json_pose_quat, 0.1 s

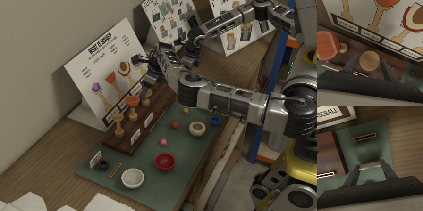R 544 -203 45, 18 0 -98, 0 -100 0, 59. L 617 35 100, 34 6 -94, 17 -99 0, 63. Base. Camera 54 1018 992, 35 -68 -65, -89 -46 0
{"right": {"position": [0.544, -0.203, 0.045], "rotation": [0.000, -0.996, 0.002, -0.088], "gripper": 0.059}, "left": {"position": [0.617, 0.035, 0.100], "rotation": [0.016, -0.981, -0.085, -0.174], "gripper": 0.063}, "base": [0.000, 0.000, 0.000]}

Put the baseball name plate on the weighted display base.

{"right": {"position": [0.544, -0.187, 0.069], "gripper": 0.052}, "left": {"position": [0.614, 0.039, 0.126]}}
